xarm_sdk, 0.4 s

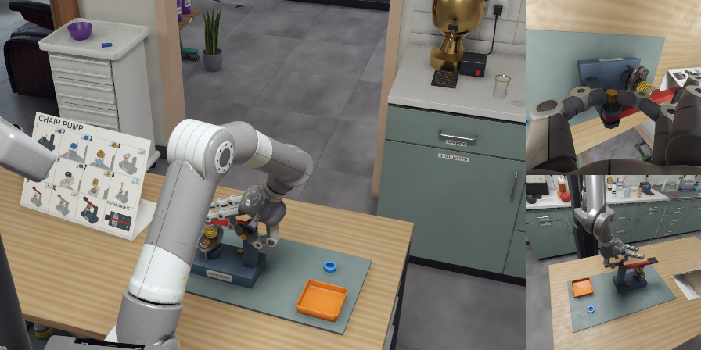R 616 -97 170, 11 44 -89, 22 86 45, 11, tips 0 -21 157, 30 116 165, 0 14 159, -30 116 165. Camera -760 -340 1285, 83 11 -55, 13 -99 -1
arm.set_servo_cartesian([615.7, -97.3, 169.8, 153.0, -0.1, 165.9])
arm.set_gripper_position(63)
arm.move_thumb(0.0, -20.8, 157.2)
arm.move_index(30.3, 115.6, 164.8)
arm.move_middle(0.0, 13.8, 159.2)
arm.move_ring(-30.3, 115.6, 164.8)

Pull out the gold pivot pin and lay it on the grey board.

arm.set_servo_cartesian([576.4, -80.9, 175.6, 153.5, -0.2, 165.9])
arm.set_gripper_position(0)
arm.move_thumb(0.0, -13.6, 153.5)
arm.move_index(30.3, 108.8, 169.6)
arm.move_middle(0.0, 1.0, 153.3)
arm.move_ring(-30.3, 108.8, 169.6)
